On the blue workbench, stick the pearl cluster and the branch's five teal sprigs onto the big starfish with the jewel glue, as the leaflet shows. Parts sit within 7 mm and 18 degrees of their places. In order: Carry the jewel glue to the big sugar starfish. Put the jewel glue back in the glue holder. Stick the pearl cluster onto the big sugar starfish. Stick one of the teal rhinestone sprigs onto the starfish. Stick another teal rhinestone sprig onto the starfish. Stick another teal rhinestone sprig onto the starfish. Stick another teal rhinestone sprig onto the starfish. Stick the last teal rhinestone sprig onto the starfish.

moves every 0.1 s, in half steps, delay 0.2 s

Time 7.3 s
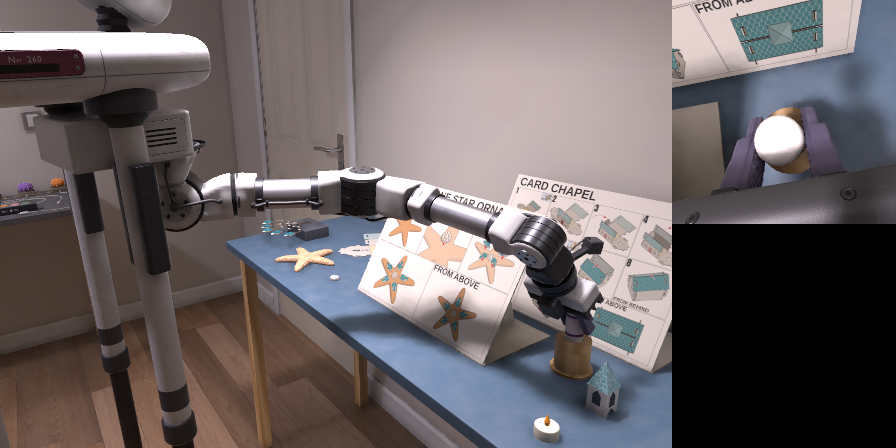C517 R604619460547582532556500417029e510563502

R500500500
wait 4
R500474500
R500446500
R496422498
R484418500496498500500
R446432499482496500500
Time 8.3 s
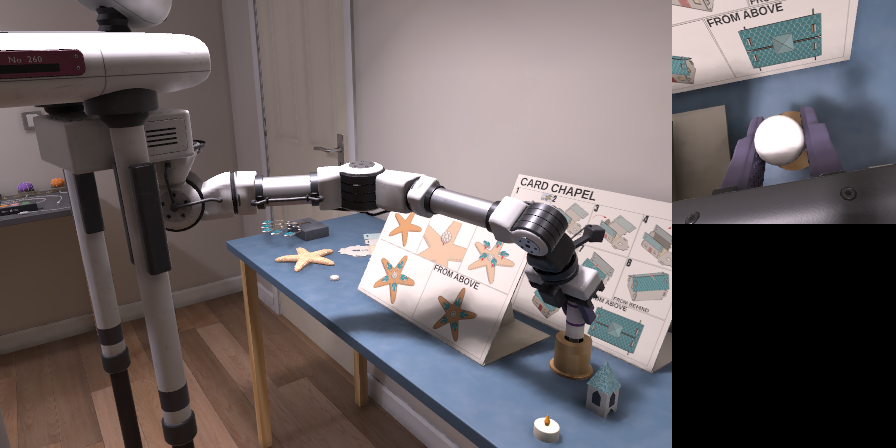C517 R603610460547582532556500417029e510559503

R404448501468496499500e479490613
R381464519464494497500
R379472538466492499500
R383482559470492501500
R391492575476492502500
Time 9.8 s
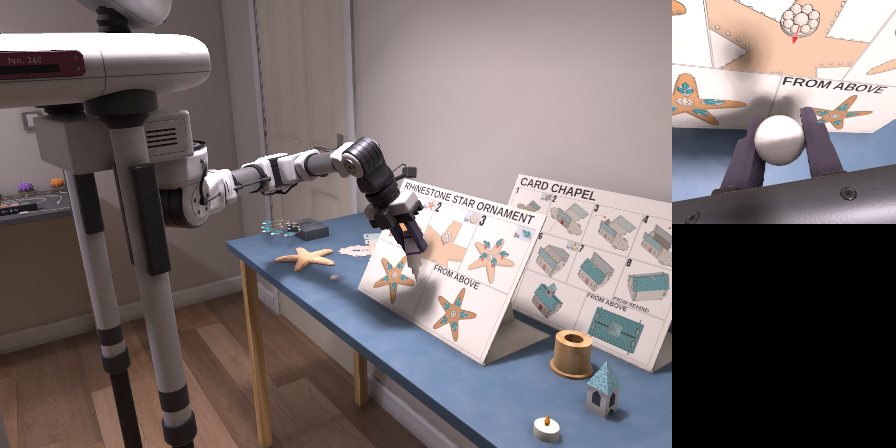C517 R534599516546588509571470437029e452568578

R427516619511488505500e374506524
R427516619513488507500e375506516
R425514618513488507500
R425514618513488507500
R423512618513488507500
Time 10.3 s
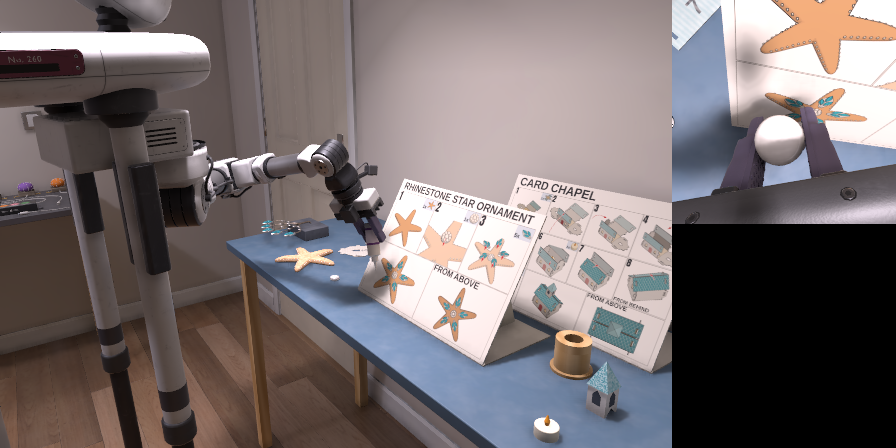C517 R512604550539589523580480443029e418570584

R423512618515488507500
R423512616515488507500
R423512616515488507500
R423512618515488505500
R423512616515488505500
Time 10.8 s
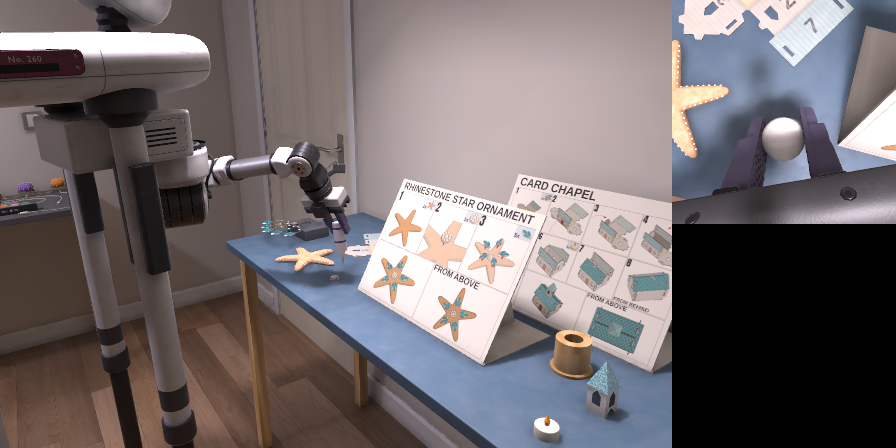C517 R492607580531587538586491450011e389570578

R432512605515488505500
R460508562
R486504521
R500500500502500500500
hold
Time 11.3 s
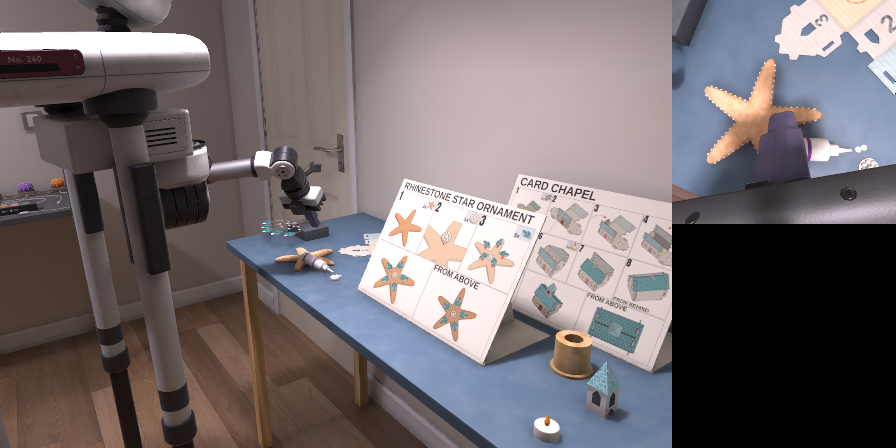C517 R480609598526585546589497455000e375570572

hold
R503502494493490495540
R509502485487480489500
R514504475480466484500
R517508468474458480500
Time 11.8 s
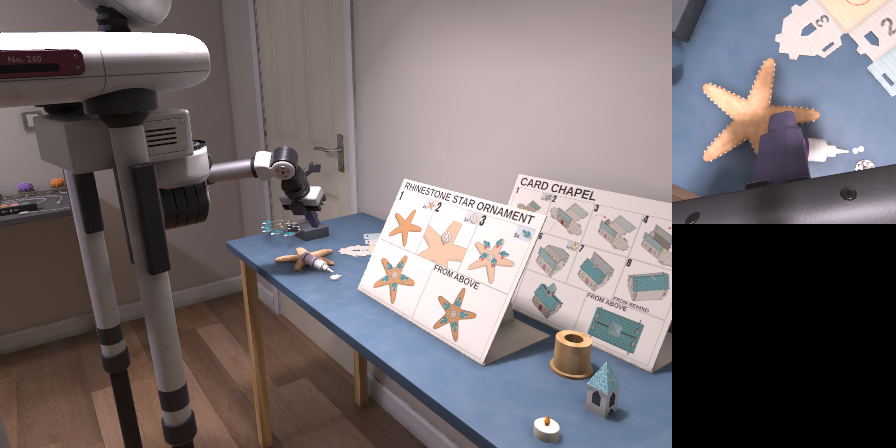C517 R481610596526585545592492461000e376572572

R517512466472452477500
R515514466469448475500
R511514471467446475500
R504516478464448475500
R495516488458452478500
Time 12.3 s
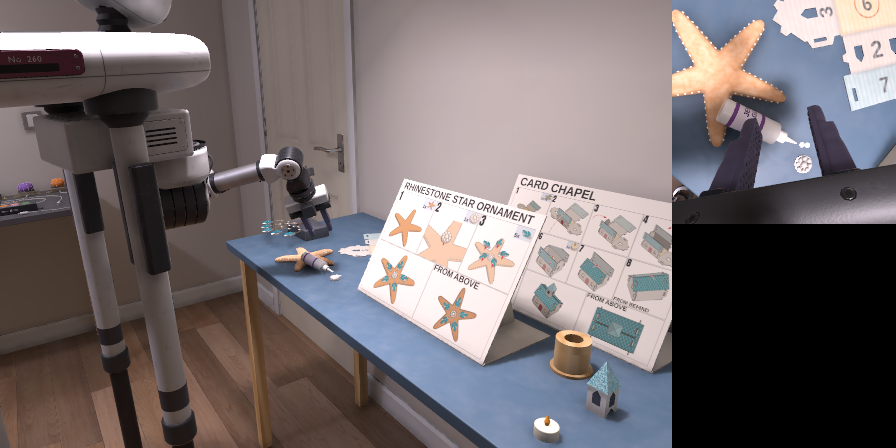C517 R485612588528590534594468509040e382583573

R484516498454456480500
R475514508448462483500
R469514517444468485500
R464512525440476486500
R462510528438482486500
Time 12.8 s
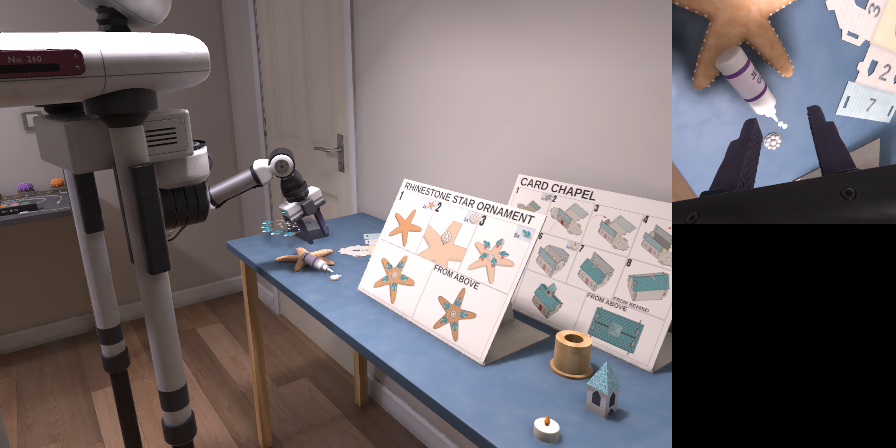C517 R480616588536593505575468557040e379597566

R462508528439486488500
R466506527445490491500
R472504523455494492500
R481504516467496495500
R489502509484498498500
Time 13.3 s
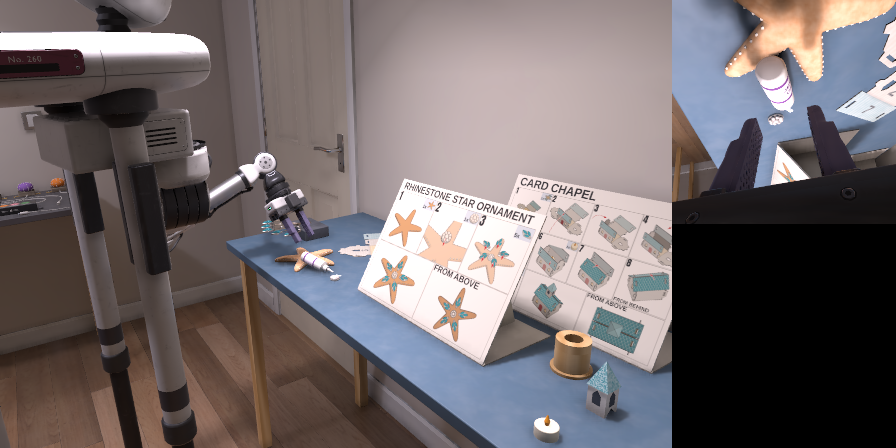C517 R471618594547581465565495576040e378603562

hold
R500500500500500500500
hold
R502502500
R507514493
R515528487500502500500
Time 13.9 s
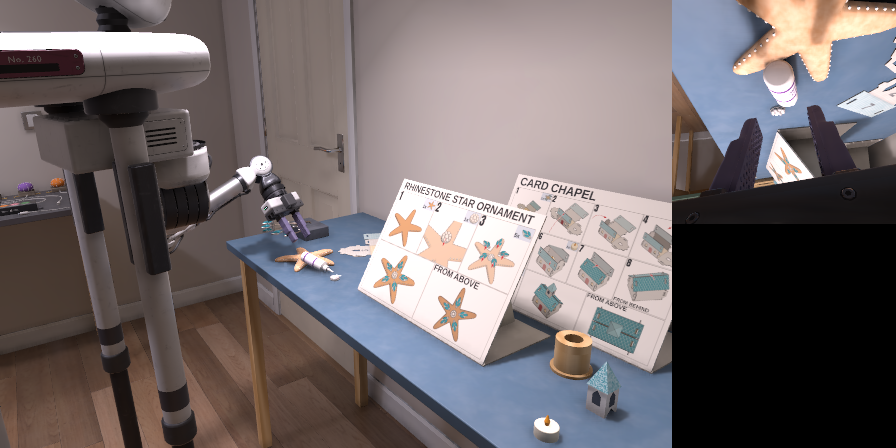C517 R470618596549577459564500577040e379603562

R519540484
R519548486
R515546489
R509538491
R505528493
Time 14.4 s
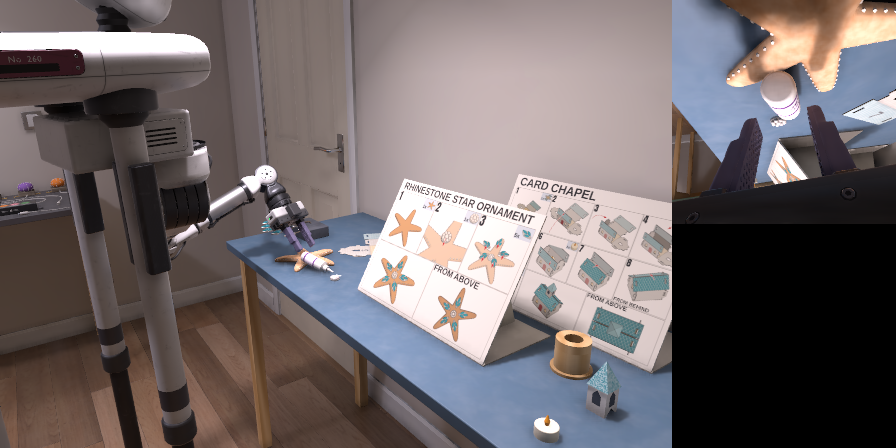C517 R474627592548577459565500576040e380608560

R504518496
hold
R502504500
R500500500502500502460
R500500500
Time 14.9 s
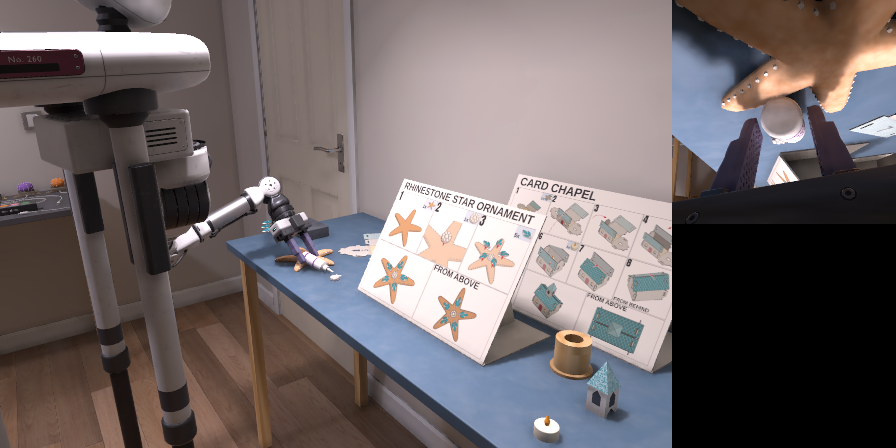C517 R475633591548577459565500576040e381611559

R500500500500500500500
hold
hold
hold
hold
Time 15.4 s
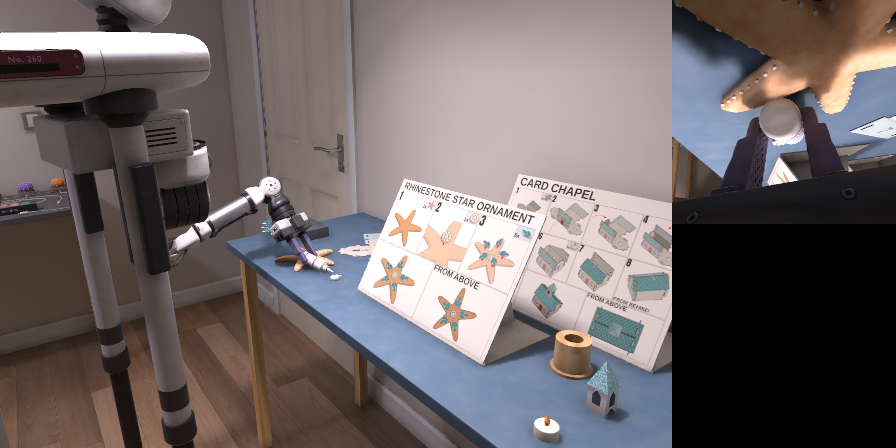C517 R475633591548578459565500576028e381610559

hold
R500472500
R502450500504502500500e501482514
R509454491524504504500e495478513
R520472482547506510500e491478509
R526482477563512512500
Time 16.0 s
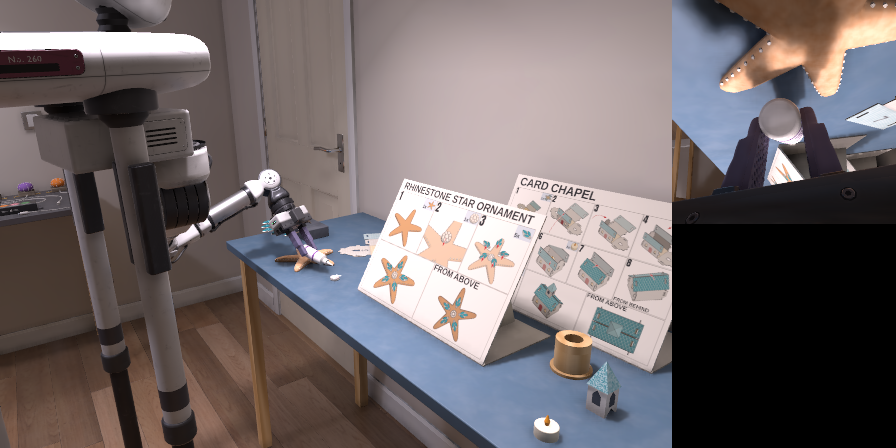C517 R476625590546583468566492574028e380607561

R526480479569518512500
R523476484567524512500
R517472490564528514500
R506468501560534516500
R497466512556540521500
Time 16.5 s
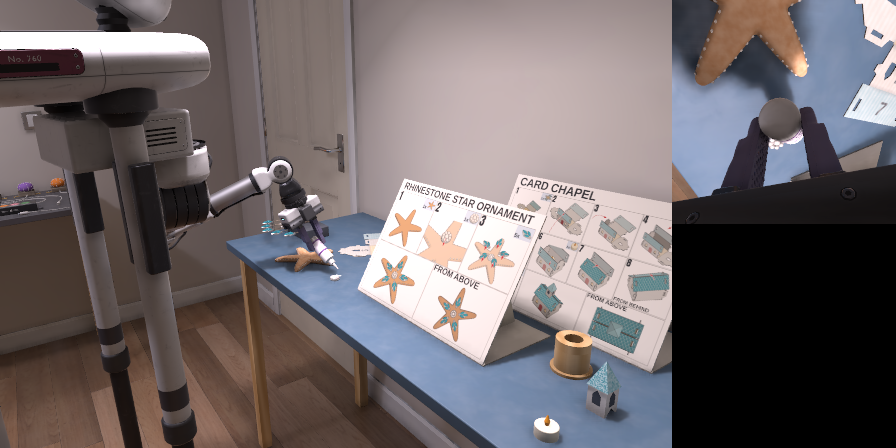C517 R482620586534594511580466550028e379597566

R486466525550548523500
R477466534545552526500
R468466543541554526500
R464468546541554526500
R462474542538554524500
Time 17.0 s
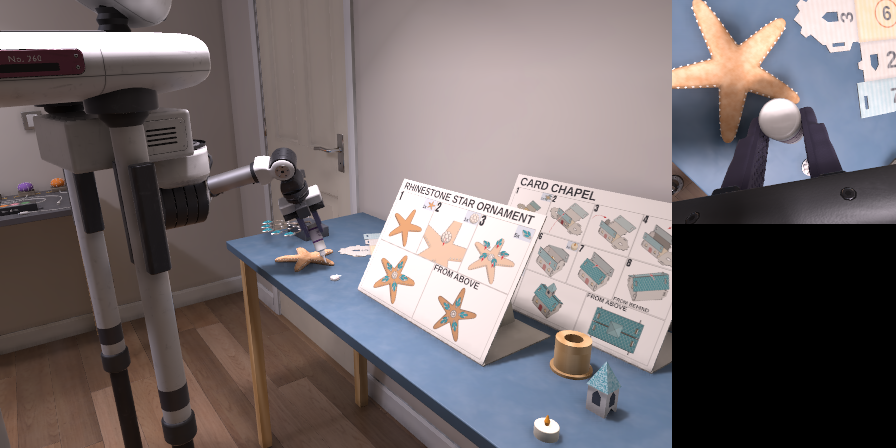C517 R478611593526588539596474495028e375580570

R463478538538550520500
R471482529532538515500
R480488520525526510500
R489494511515514505500
hold
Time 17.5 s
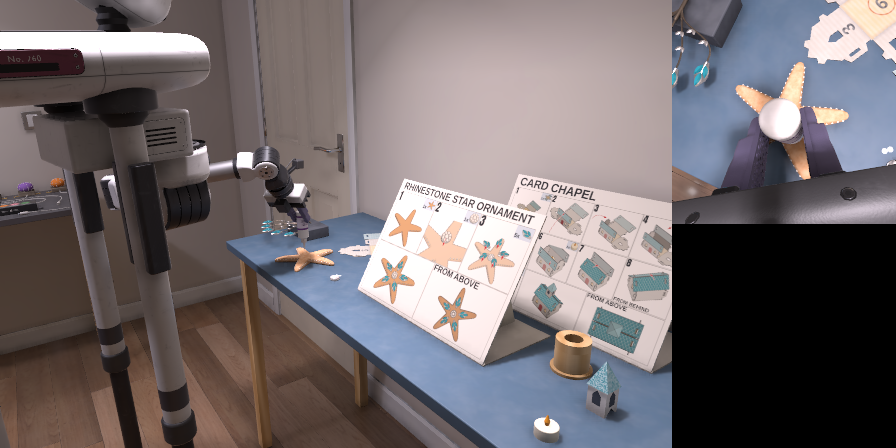C517 R469606602529579554589498454028e363571564

hold
hold
R509508511
R514518523
R514530523
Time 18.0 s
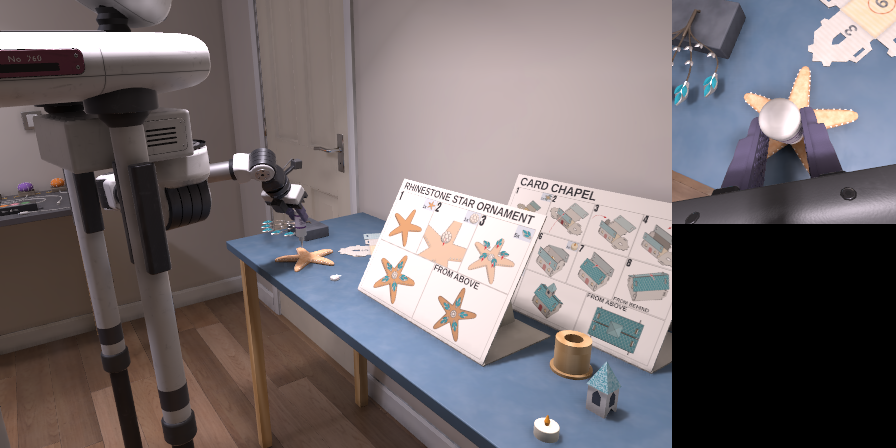C517 R469606603530578555588500452028e363571563

R510534517
R505532508
R502524502
R500514500
hold
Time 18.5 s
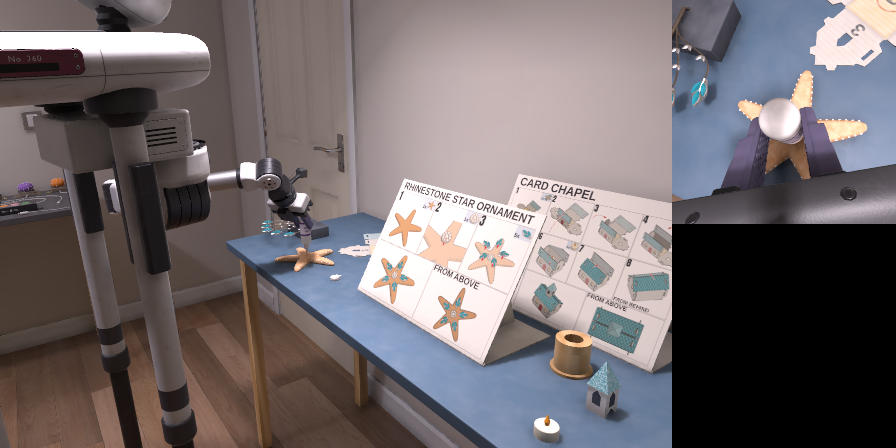C517 R472614607530578555588500452028e365576564

hold
R496494500
R486482499
R464480499
R443490497
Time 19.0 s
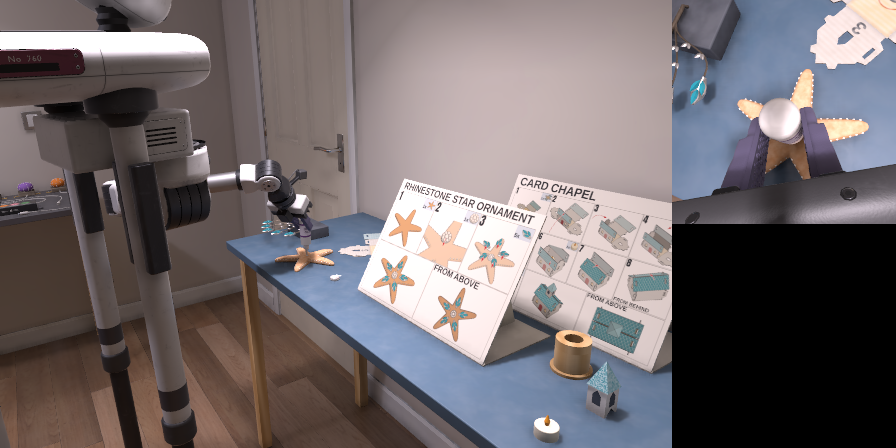C517 R470613607530578555588500452028e364575563

R452504499
R474514498
R490516501
R498514500
hold
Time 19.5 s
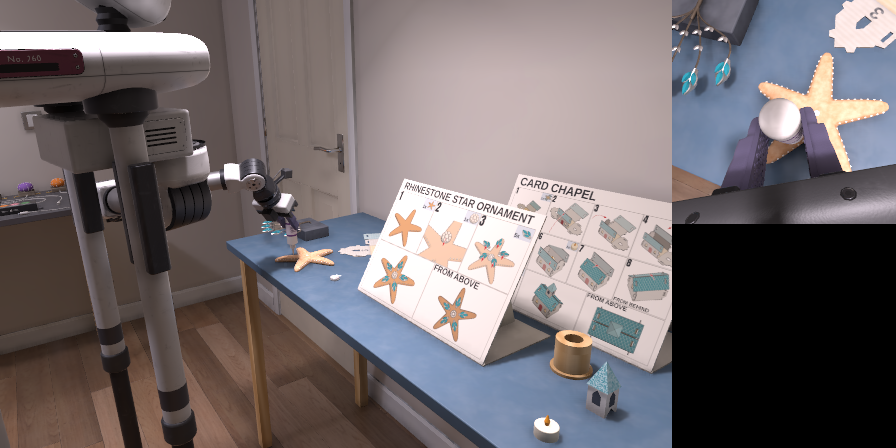C517 R461614607530578555588500452028e356576556

hold
R504492496
R509482487
R527482467
R541490448
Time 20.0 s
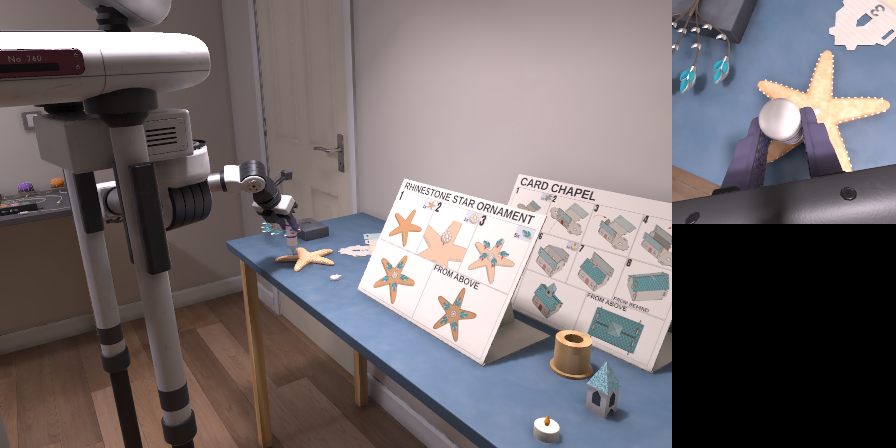C517 R462612605530578555588500452028e356575557

R536504456
R520514474
R507518491
R502514498500502500500
R500508500
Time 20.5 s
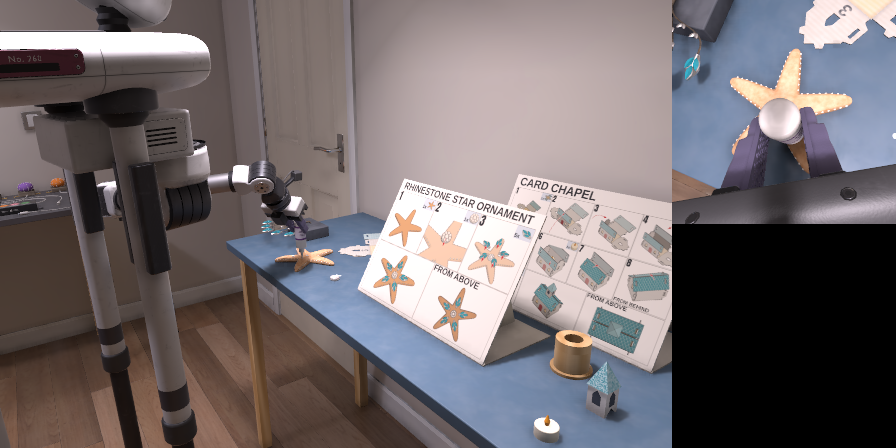C517 R469614597530578555588500452028e362577561

R500502500
R504492502
R515482505
R540482514
R560490522e559488547
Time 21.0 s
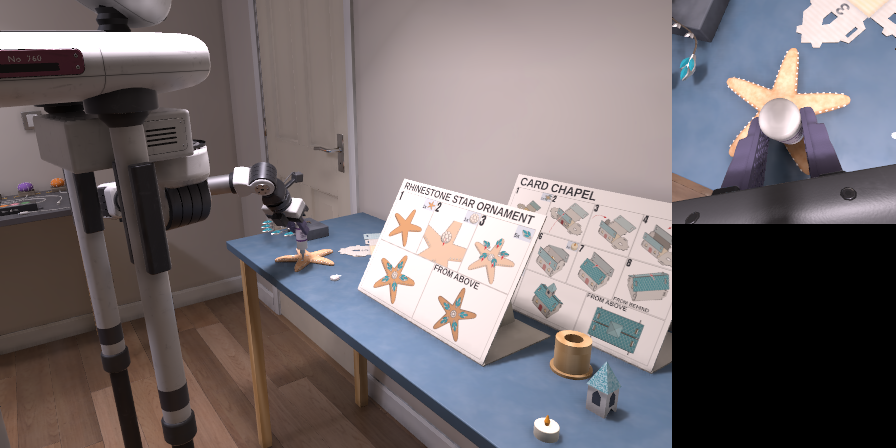C517 R470612598530578555588500452028e363576562

R554506519
R529514511
R510514503
R502512502
R500508500
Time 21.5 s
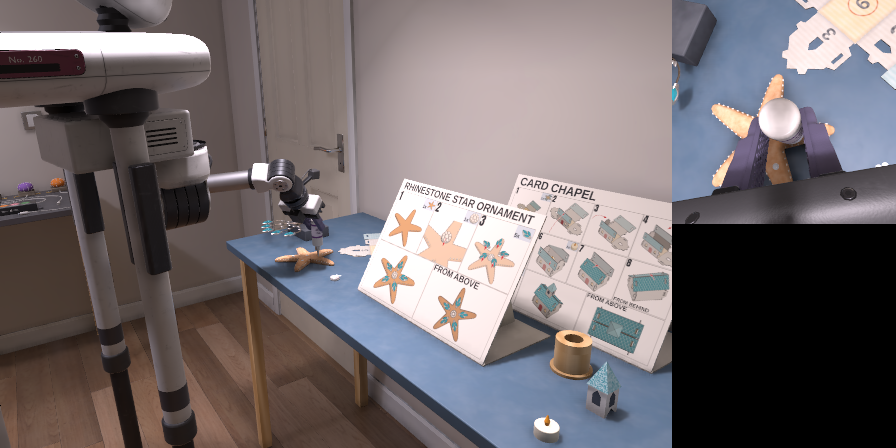C517 R480613601530578555588500452028e373576570

R498502500
R499492506
R500482516
R498482542
R498490564
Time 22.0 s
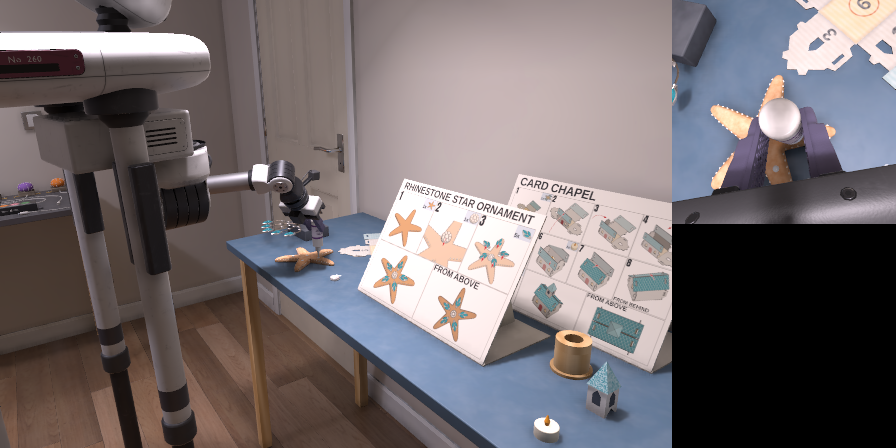C517 R480612603530578555588500452028e373575570

R497504557
R499514530
R499516510
R498512504
R500508500
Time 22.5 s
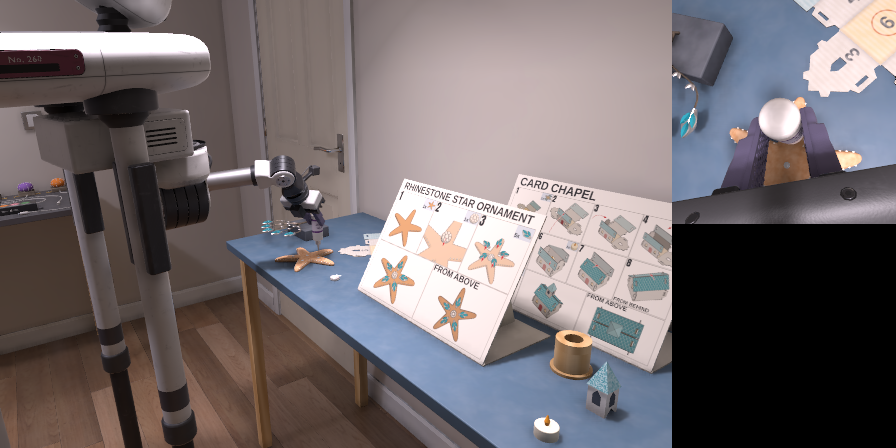C517 R480613613530578555588500452028e373575570

R500502500
R494492501
R484482504
R459482512
R437490518
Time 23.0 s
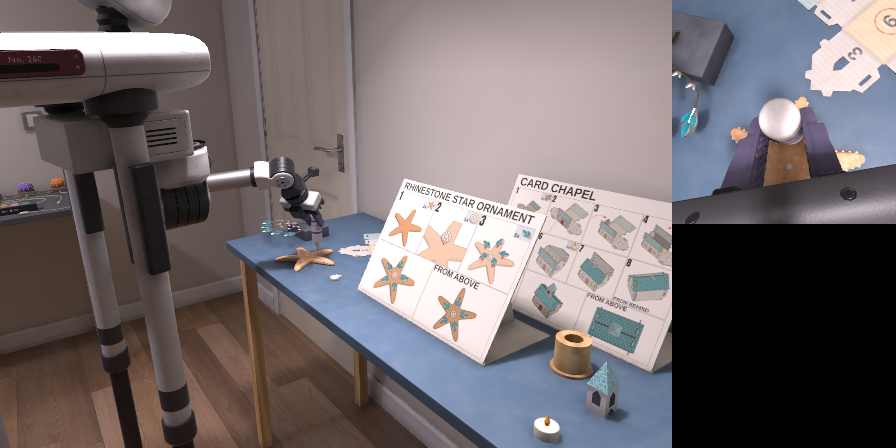C517 R478612614530578555588500452028e372575569

R445504515
R471514509
R490518503
R496514502
hold
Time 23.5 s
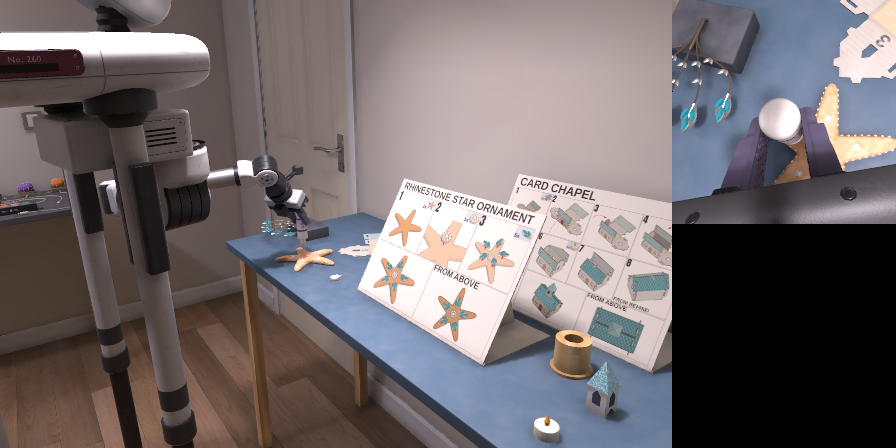C517 R468614617531578555587500452028e363576563

R500504500
hold
hold
R502482498
R509462487498500502500
R528456455494502503500
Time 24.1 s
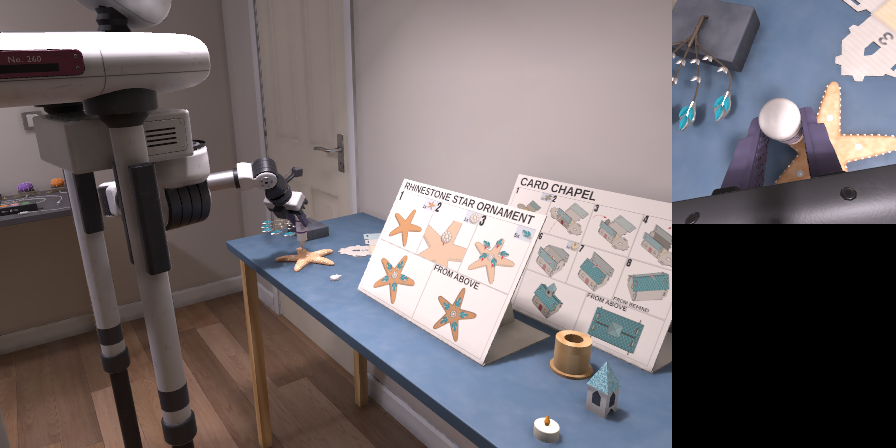C517 R468613617531578555588500452028e363575563

R549464421492504503500e533468531
R561472398490506503500e546466538
R564474389490508505500e558472543
R564478387488508505500e575478545
R566480387490508503500e581476545
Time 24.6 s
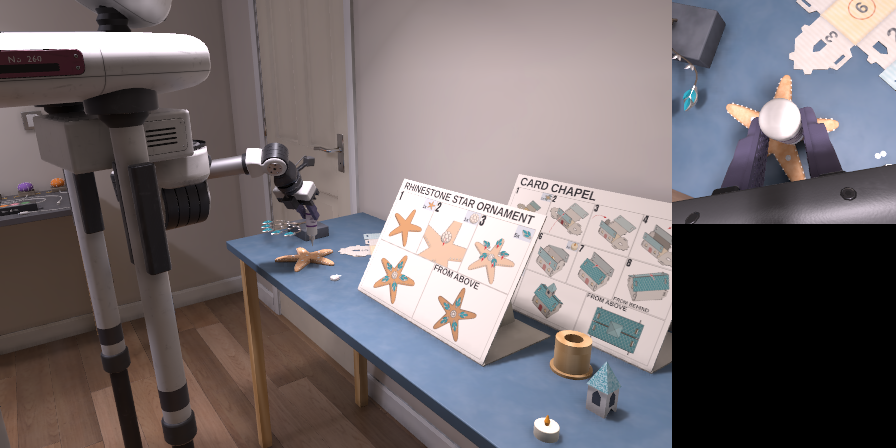C517 R480604596531582549585499448028e373568571

R566484387490508501500e590482542
R568484387490508501500
R570488387490508501500
R570488387490508501500
R570492389492508499500
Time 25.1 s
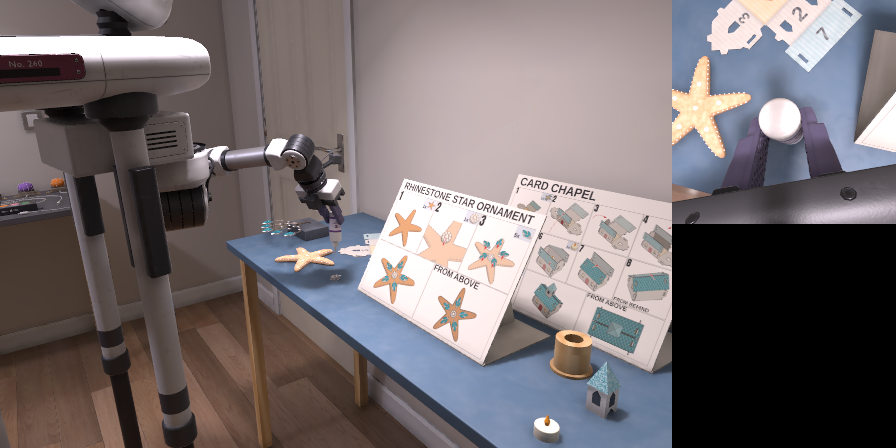C517 R498599567532586539582496442028e399562582

R572494391492508497500
R574494389492508497500
R574494389494508499500
R572496391494508497500
R572496391494508497500
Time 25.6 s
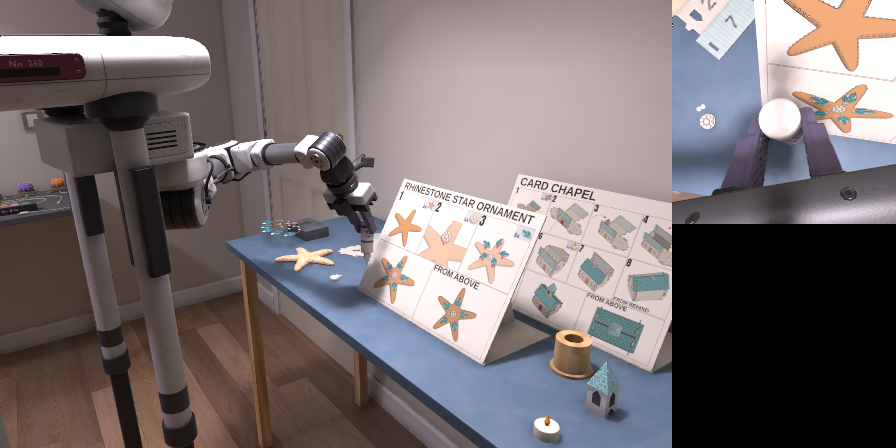C517 R517597538536588531577491437028e434558583

R572494391496508496500
R572494389496506496500
R572496389495506494500e617500439
R570496391497506494500
R570496391500506496500
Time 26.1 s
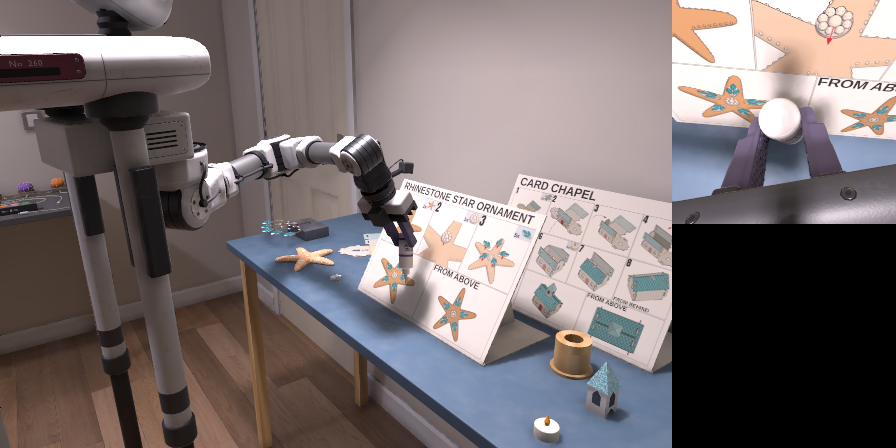C517 R537596509540588525573486433028e467555571

R570496391502506496500
R570494391502506496500
R570496393504506496500
R572496395508506497500
R577498396510506497500
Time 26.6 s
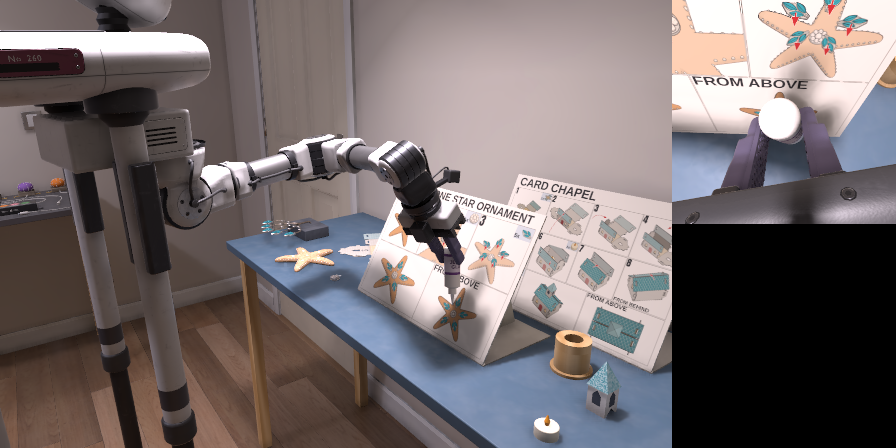C517 R556595481543587524570485430028e492553548

R581502400514504495500
R584506408516504495500
R587508417518504496500
R584510432520504498500
R572510451518502496500
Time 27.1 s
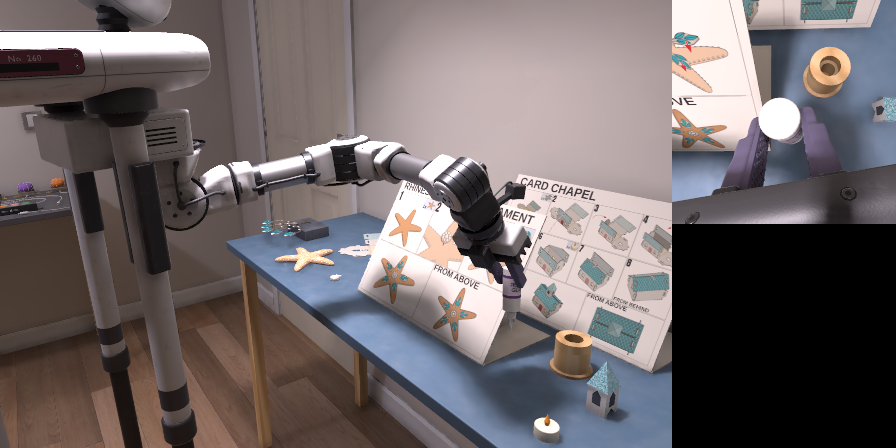C517 R579597454546582535567494426028e507550515

R553510469514502497500
R531506487508502497500
hold
hold
hold
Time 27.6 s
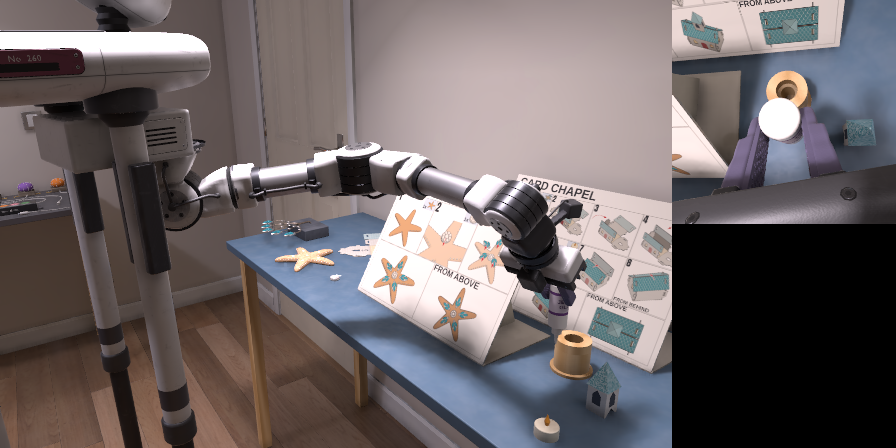C517 R589598448547578541566500425028e510551498

hold
hold
R522500518
R543502534
R555514547
R553526545
